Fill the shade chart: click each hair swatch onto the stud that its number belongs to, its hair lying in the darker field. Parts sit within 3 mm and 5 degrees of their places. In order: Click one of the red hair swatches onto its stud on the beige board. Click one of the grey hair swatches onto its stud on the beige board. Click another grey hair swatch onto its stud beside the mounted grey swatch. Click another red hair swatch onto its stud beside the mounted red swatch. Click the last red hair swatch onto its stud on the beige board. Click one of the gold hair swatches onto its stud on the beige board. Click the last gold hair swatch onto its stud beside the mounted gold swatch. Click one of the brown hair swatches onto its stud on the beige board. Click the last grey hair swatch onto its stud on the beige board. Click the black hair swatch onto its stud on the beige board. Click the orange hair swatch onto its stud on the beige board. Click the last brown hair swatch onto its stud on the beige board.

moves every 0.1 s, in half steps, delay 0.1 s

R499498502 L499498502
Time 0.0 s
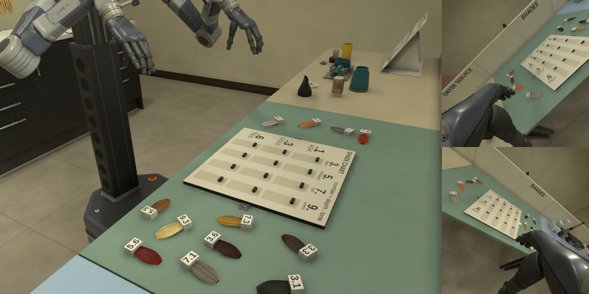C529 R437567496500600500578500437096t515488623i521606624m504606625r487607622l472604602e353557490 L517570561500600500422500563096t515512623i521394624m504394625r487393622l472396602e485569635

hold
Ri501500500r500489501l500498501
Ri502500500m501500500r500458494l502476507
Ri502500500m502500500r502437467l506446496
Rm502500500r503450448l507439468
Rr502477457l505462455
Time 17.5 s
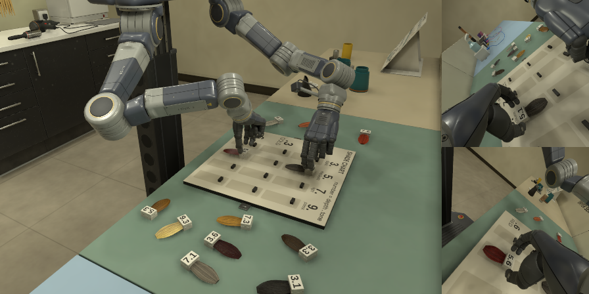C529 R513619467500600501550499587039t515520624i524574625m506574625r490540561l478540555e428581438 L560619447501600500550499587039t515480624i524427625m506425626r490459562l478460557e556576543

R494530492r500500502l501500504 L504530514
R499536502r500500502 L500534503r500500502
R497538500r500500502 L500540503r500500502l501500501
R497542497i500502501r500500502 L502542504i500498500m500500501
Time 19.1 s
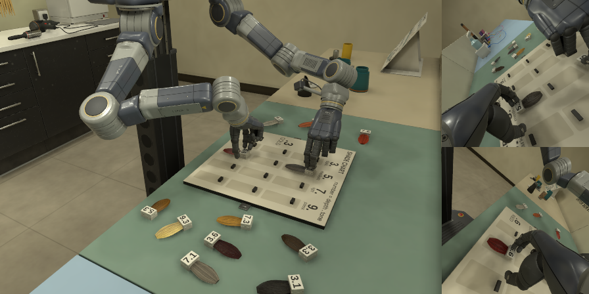C529 R514619462500600501557500582050t515517624i524582626m506582627r490540566l479539559e427581439 L563619450500600500546500589048t515483624i524419626m507421626r490460566l479460559e557576547

R546480429500568500500m500496499 L544480526500462500500i500504500
R551490407500580500500i500498500e501494496 L554490532500456500500i500502500
R546496392500586500500m500498500e499492494 L561496536500454500500
R534498385498588499500e501494496 L563498540500454500500
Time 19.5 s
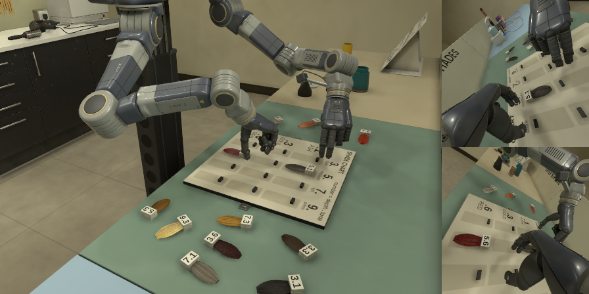C529 R523615448499600501587500549046t515517624i524578625m506578626r490540566l479539559e427580438 L572615455500600500522500597046t515483624i524422625m506422625r490460566l479460559e560579553

R519500378497588500500e500496497 L561500546500454500500
R504500376497588500500e503496497 L563498550500454500500
R492498376498588499500e504498498 L563500553500454500500
R478498377498588499500e505498497 L562500557501454498500
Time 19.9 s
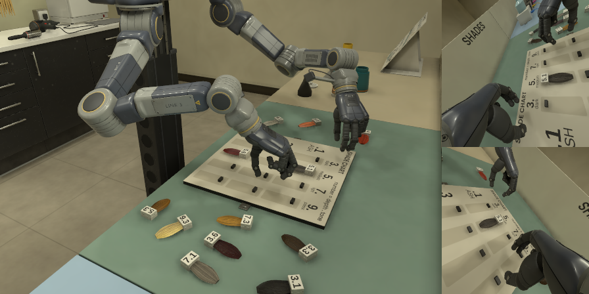C529 R528615421499600501599501486045t515517624i524577625m506577626r490540566l479539559e427579437 L586615464500600500487500599046t515483624i524423625m507422625r490460566l479460559e562582562

R464500381497588500500e508498496 L561500561501454498500
R451500387499588502500e511498496 L561498564500454500500
R439498395499588502500e511498496 L560498568500454500500
R429498404499588502500e512496495 L559500573500454500500
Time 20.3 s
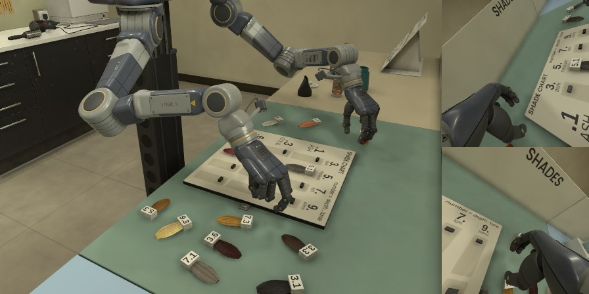C529 R521615395500600501569501428045t515517624i524577625m506577626r490540566l479539559e428579437 L599615477500600500454500589046t515483624i524423625m507422625r490460566l479460559e562585571

R420500418499590502500e514496496 L557500576500454500500
R414500431499590502500e515494494 L552500578500454500500
R411500444499588502500e515494494 L547508575501458498500
R408500457497586503500e518494494 L540518567503462500500
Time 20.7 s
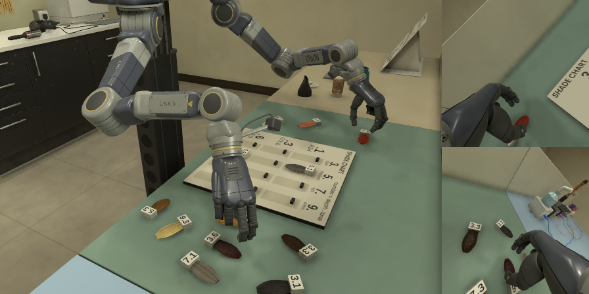C529 R502615374501600501501501400045t515517624i524577625m506577626r490540566l479539559e431577435 L613615495500600499423500564046t515483624i524423625m507422625r490460566l479460559e561589580

R417508472500580503500e519498495 L530530554500470500500
R426518485500572503500e520502498 L521536541500480500500
R444528495500558503500e519508503 L511526525500488500500
R460534501499540502500e515510504 L505512512
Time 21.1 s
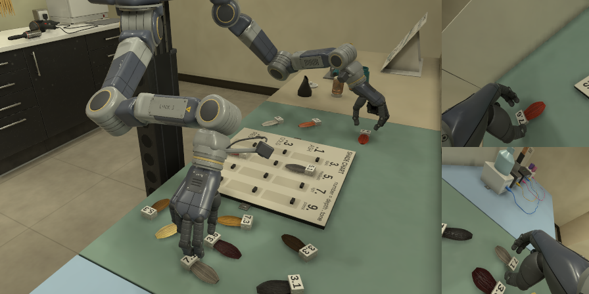C529 R486618369501600500447500415045t515517624i524577625m506577626r490540566l479539559e434578435 L620622505500600500412500547046t515483624i524423625m507422625r490460566l479460559e558593584

R476528504499524502500
R489514504500510500500
hold
hold
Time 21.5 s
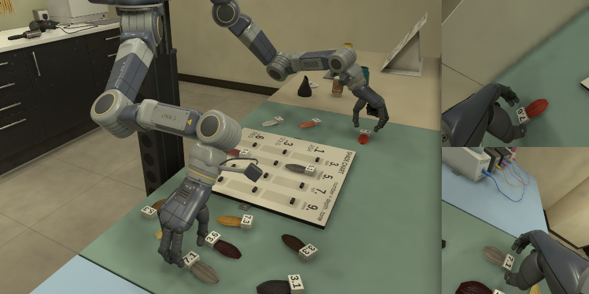C529 R481623369501600500435500424045t515517624i524577625m506577626r490540566l479539559e435580436 L620623506500600500411500546046t515483624i524423625m507422625r490460566l479460559e557593584

hold
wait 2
R499512502 L500514503
R500524503500498503500t500504500i500496500m500495500 L502528501t500496500i500504500m500504500
R500522503i500495500 L502526501i500505500m500505500
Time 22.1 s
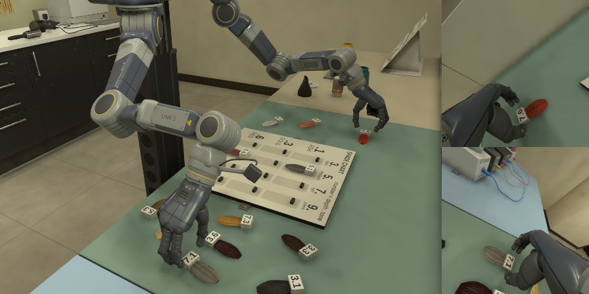C529 R481624369501600500435500424045t515517624i524577625m506577626r490540566l479539559e435580436 L620624506500600500411500546046t515483624i524423625m507422625r490460566l479460559e557593584

R499514502t500504500i500495500m500494500 L499514502501500498500t500496500i500505500m500505500
R499506502t500504500i500495500m500494500 L497506503t500496500i500505500m500505500
Rt500504500i500495500m500494500 Lt500496500i500505500m500505500
Rt500504500i500495500m500494500 Lt500496500i500505500m500505500
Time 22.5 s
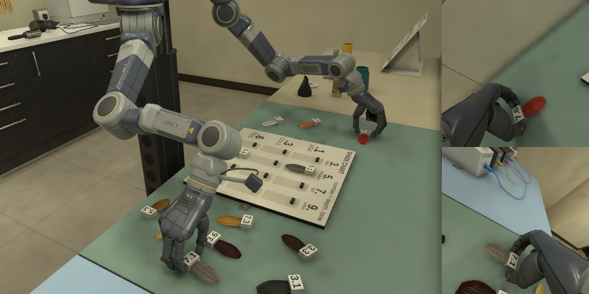C529 R481628369499600500435500424035t515521624i524571625m506570626r490540566l479539559e436581437 L620628506500600500411500546035t515479624i524429625m506428625r490460566l479460559e556594584

Rt500504500i500495500m500494500 Lt500496500i500505500m500505500
Rt500499500i500495500m500500499 Lt500501500i500502500m500502500
Rt500505499i500498499m500497498 Lt500493498i499503499m500503498
Rt501514497i499496498m500494497r500501498l500500498 Lt501484496i499506498m499506497r500500497l500500498
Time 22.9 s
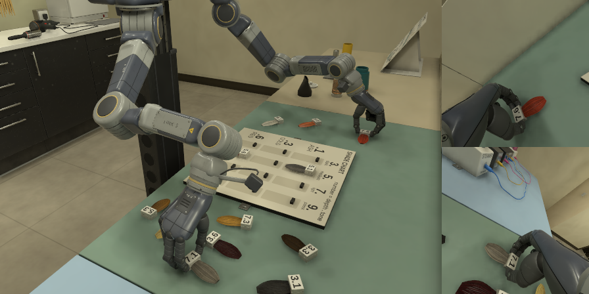C529 R481628369499600500435500424030t515521625i524566626m506566626r490540566l479539559e436581437 L620628506500600500411500546030t515478625i524433626m507433626r490460566l479460559e556594584

Rt502522495i499493498m499491497r500500497 Lt502478494i499508498m499508497
Rt502521495i499492498m499490497r500500497l501500497 Lt502480495i499509498r500500497l501500497
Ri499490498m499489497r500500497 Lm500509497r500500497
R499494502m500489496r500500497l501501498 L499494502i499510497r500500497l501499498
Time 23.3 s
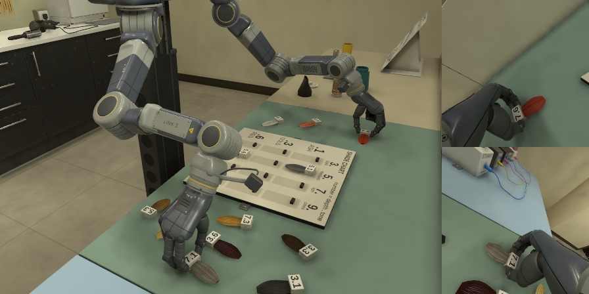C529 R481628369499600500435500424027t515525624i524567625m506566625r490540563l479539557e436581437 L620628506500600500411500546027t515475624i524433625m506433625r490460563l479460557e556594584

R502472501500498500500r500500497l500500498 L497472500r500500497l500500498e514486502
R507450501500494500500r500500497l500500498 L493450496500504500500
R527446496500478500500 L477446484500512500500t501481495r500499497l500500498
R553452490500460500500r500501497l500501498 L457452467499520502500
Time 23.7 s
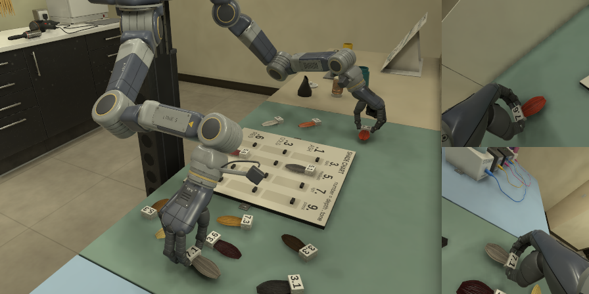C529 R483621368499600500439500421027t515524624i524566626m507566626r490540559l479540554e436578435 L619621505501600500412500548027t515475624i524433625m506433625r490460560l479460554e559592584

R586468488500438500500e516474484 L430468450500530500500
R610482493498420499500e520476485 L410482436500538500500r499499498l500499498
R623492506500412497500t502520494r500501499l500501498e525486492 L399494431500542500500
R625498519501410498500e529490496 L396498434500542500500
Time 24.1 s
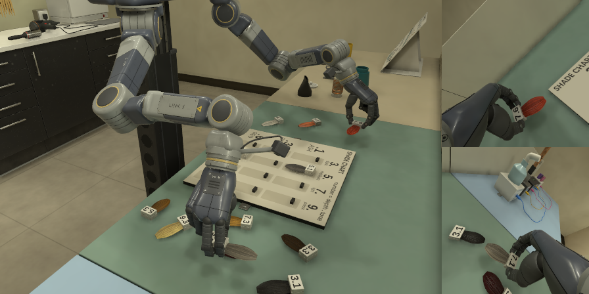C529 R503615366499600500484500401027t515524624i524566626m507566626r490541557l479541552e440574432 L603615493501600500427500568026t515475624i524433625m506433625r490459557l479459552e559592580

R622498534498410499500e529492496 L392500439500542500500t502481495r500498499l500499499
R618498549498410499500r499501499 L391498440499544502500
R609498563500410497500 L391498443499544502500
R602498572500410497500 L391500446499542502500
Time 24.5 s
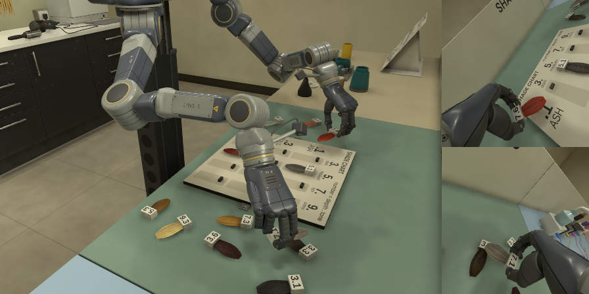C529 R526615372499600500542501409027t515524624i524566626m507566626r490542556l478541551e445572432 L582615480501600500449500586026t515475624i524433625m506433625r490457556l478458551e557592575

R590500583500410497500 L390500450500542500500e500492463
R579500589501410498500 L388498453500542500500e501488462
R564498595500410500500 L390498457499542502500e496488461
R550498599500410497500 L390498460499542502500
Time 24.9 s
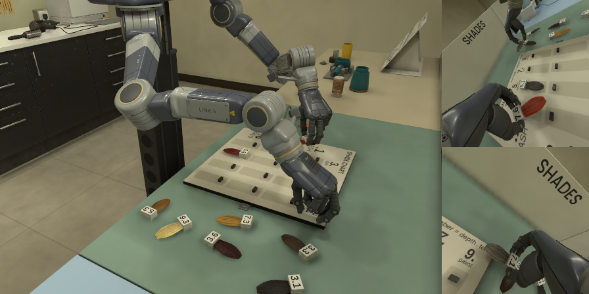C529 R548615391499600500593501464027t515524624i524566626m507566626r490542556l478542551e454572433 L555615467501600500483500599026t515475624i524433625m506433625r490457556l478458551e556590565

R533498601501410498500 L389498465500542500500
R519500599500410500500 L389498467500542500500
R504498592500410500500e542490506 L391498472499542502500
R494500586501410498500e540484505 L394500474499542502500
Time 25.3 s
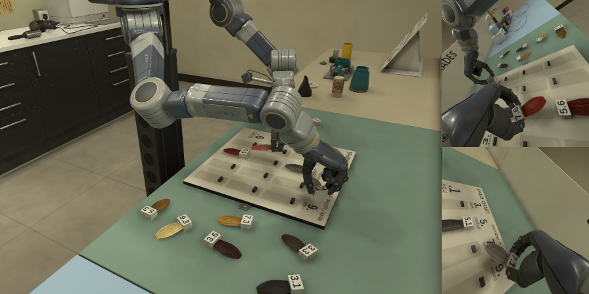C529 R555615412500600499595500530027t515524624i524566626m507566626r490542556l478542551e462571435 L531615459501600500515499599026t515475624i524433625m506433625r490457556l478458551e554588555

R484502572501416498500 L401504478499540502500
R477506559502426501500 L413506482499534502500
R477512540502444501500 L434510489500526500500
R483514527500460500500 L454512496500520500500
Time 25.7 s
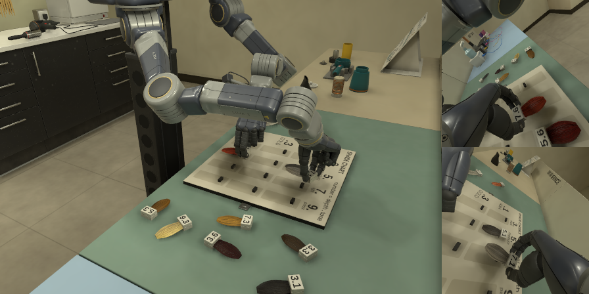C529 R551617426501600500562500578027t515524624i524566626m507566626r490542556l478542551e469569436 L511617454500600500542500591026t515475624i524433625m506433625r490457556l478458551e549586546

R487510515499476502500 L473510498499512502500
R492504509499488502500 L489504501
L496500502
R499498504502500501500
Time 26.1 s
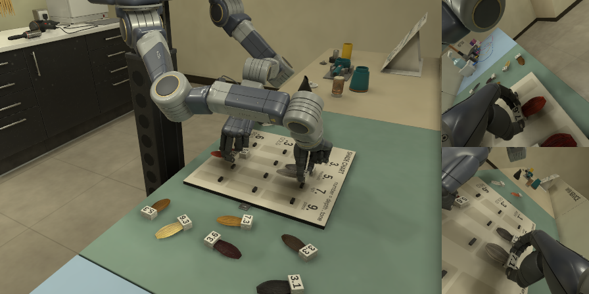C529 R549619428501600500549500587027t515524624i524566626m507566626r490542556l478542551e471569437 L506618453500600500549500587026t515475624i524433625m506433625r490457556l478458551e548586545

hold
R499498502
hold
hold
hold
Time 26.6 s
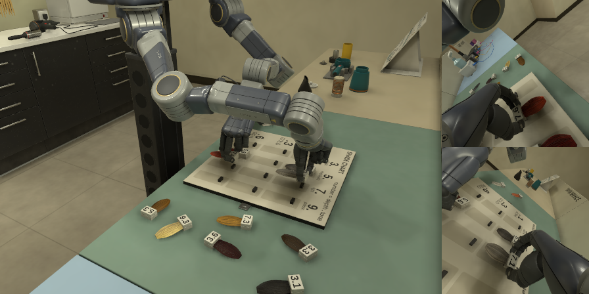C529 R549619428500600501549499587027t515524624i524566626m507566626r490542556l478542551e471569437 L505618453500600500549500587026t515475624i524433625m506433625r490457556l478458551e548586545

R503514505500498500500 L500512503
R505528507500494500500t501515497i499493498m499492498 L503526503500500503500t502486497i499507498m500507498
R502528507t500505499i500498499m500497499 L503528503t501495499i500502499m500502499e501504506
R499522504t500499500i500501500m500501500 L502520501t500501500i500499500m500499500e500502503
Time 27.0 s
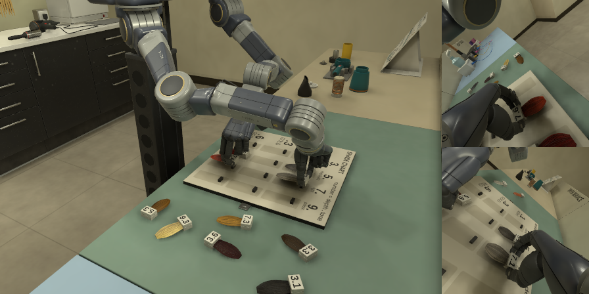C529 R550623429500600501547499588027t515523624i524566625m506566626r490542556l478542551e473570438 L506623453498600500549500587027t515476624i524433625m507433625r490457556l478458551e548587546

R497514503t500498500i500502500m500502500 L500514503t500502500i500498500m500498500
R499506502t500497500i500503500m500503500 Lt500503500i500497500m500497500
R499498502t500496500i500504500m500504500 L500500503t500504500i500496500m500496500
R497490500t500496500i500506500m500507499r500500503l500499504 L500492503i500496500m500495500r500502504l500502504
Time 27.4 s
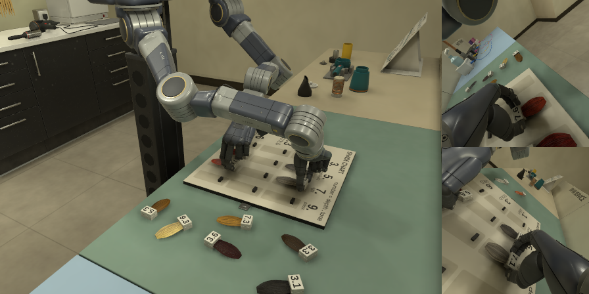C529 R550625429500600501547499588033t515521624i524569625m507569626r490542556l478542551e474571439 L506625453499600500549500587033t515478624i524430625m507430625r490457556l478458551e547588546

R497474500t500499500m500505499r500499504l500499503 L499474502500502500500m500497500l500501503
R496462499498502499500r500498507l501498506 L501462506500502497500r500502507l501502506
R484470484498504499500t500501500r500500504l500499503 L509470523l501501503
R476490470497504500500r500500504l500500503 L518490538500502497500i499499500r500500504l500500503
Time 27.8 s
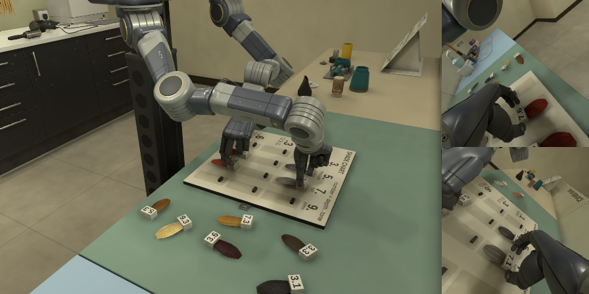C529 R548620427501600500548500587040t515519624i524574625m507574625r490541562l478539556e471569437 L507619455500600500549500587039t515481624i524427625m507426625r490460562l479460556e549587546

R482512477l500500502e497492495 L514514530r500500502l500500502
R494528495r500500502 L505530512r500500502
R499534502r500500502 L500536503r500500502
R499540502l501500501 L500538503l501500501
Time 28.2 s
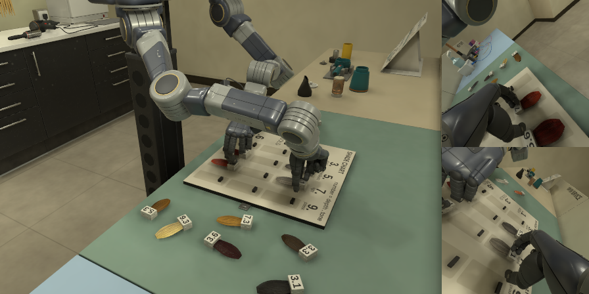C529 R546622424501600500549499587039t515519624i524573625m507573624r490541565l478539558e471569437 L508622458500600498550501587038t515481624i523427625m506427624r490460565l478461558e549590551

R498544499i499501501r500499501 L503542503i501498501m500498501
Ri500503502m500502502 Lm500497502l500500501
R498524493i500505502m500504502 L503522505508500496500m500496502
R496506492i500507503m500505503 L502506504i501496502
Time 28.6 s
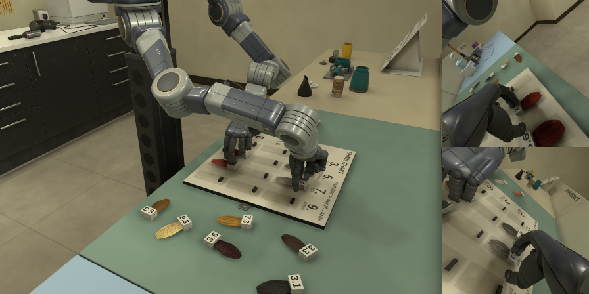C529 R547622425502600501549498587036t515519624i523570624m506571624r490540566l479539559e472569437 L508622458499600496550504587038t515481624i523428624m506428624r490459566l479461559e549590552

R497504495i500507502m500505502 L502502501i501497502m500497502e508488491
hold
Ri500504501 Li501497501
R500506503 Lm499497501
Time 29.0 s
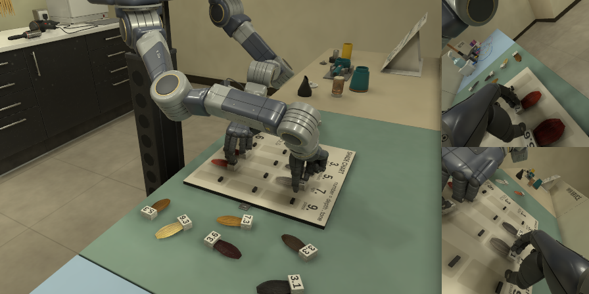C529 R546622424501600500549499587040t515519624i524574626m507576626r490540566l479539559e471569437 L509622458500600499550501587039t515481624i524427626m506426626r490459566l478461559e550589551

R502504501499502502500t500497500i500507500m499504501 L500504503t500503500i501494501m499494501
R504492501499506502500i500508500 L503492505503498500500i500493500
R510478498499516502500i500508500m499504500 L508478512501496498500i500493500
R519468490498534499500i500500499m500501499 L522468524500492500500i499498499m500499499
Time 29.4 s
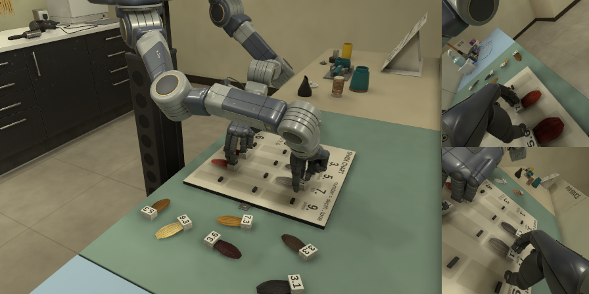C529 R547621423500600500552500586048t515517624i524581626m506579626r490540566l479539559e471569437 L510621459500600500549500587047t515483624i524421626m506420627r490459566l478461559e550589551

R525470482498554499500i500496499m501498499 L539470538500488500500i499502499m501502499
R528480466500576500500e469506490 L556480552500482500500
R529490449500590500500e466506490 L567488561500478500500i500502500
R520496436500594500500 L570492563500478500500
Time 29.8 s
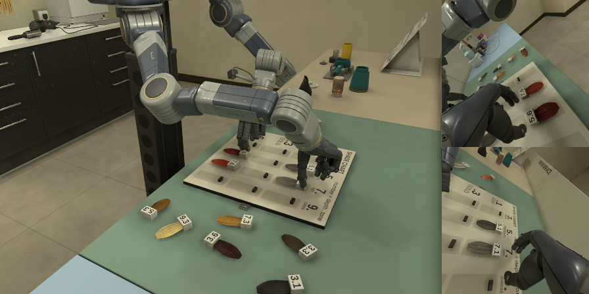C529 R553616417500600500585500553046t515516624i524578625m506578625r490540566l479539559e465570435 L519615468500600499539500592047t515484624i523422625m506422626r490459566l478461559e553591558

R506498427500596500500 L571488565501478498500
R487500422498596499500 L571480565503478500500m500501500e508508562
R473500420497596500500 L571474565502478501500e508504559
R455498423499596502500 L571472567500478500500e505504556
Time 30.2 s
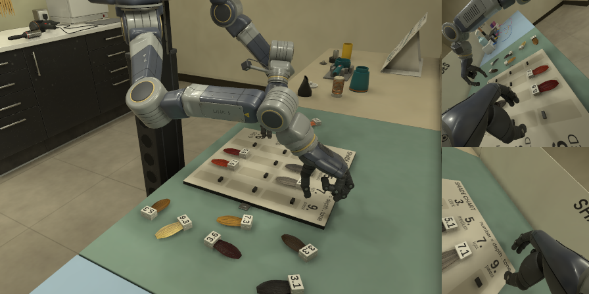C529 R552616398499600500597501475046t515516624i524578625m507577625r490540566l479539559e455572433 L537611483500600499521500598046t515484624i524423625m506423626r490459566l478461559e555595577

R439498426500596500500 L573472569501478498500
R424500432498596499500 L573472569501478498500
R411500441499596502500e472504500 L573470569500476500500
R396500453499596502500e472504500 L572470570502476501500
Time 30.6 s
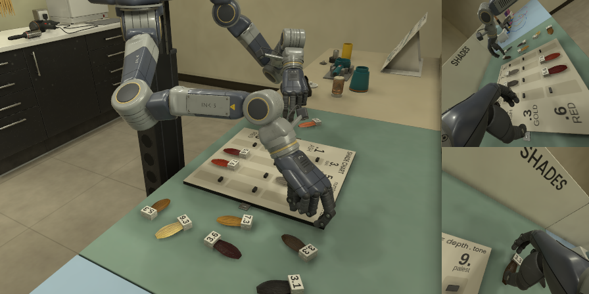C529 R539616384500600500564500423046t515516624i524578625m507577625r490540566l479539559e449572432 L551606496501600499506501600046t515484624i524423625m506423626r490459566l478461559e554596586

R389500465499598502500e475508502 L573472571503478500500
R380500481502598501500e479514506 L575472573501478498500
R378502497502596501500e481516507 L572472573500478500500
R385510513500588503500e483520512 L566472568500480500500
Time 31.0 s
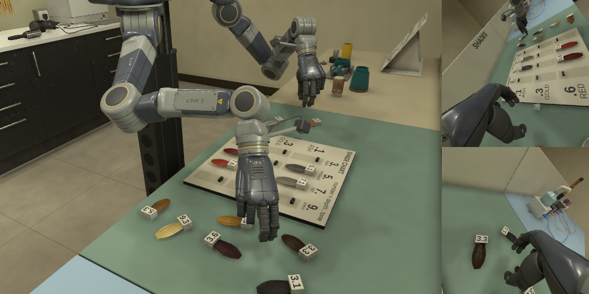C529 R515615377501600500497500400046t515516624i524578625m507577625r490540566l479539559e442575433 L568599512501600500488500599046t515484624i524423625m506423626r490459566l478461559e554596596

R397518524500578503500e488524514 L559476560500482500500
R420530524502562504500e493524515 L547482547501486498500
R444538524503546503500 L533488535501490498500
R466530516503526503500 L519492521500494500500
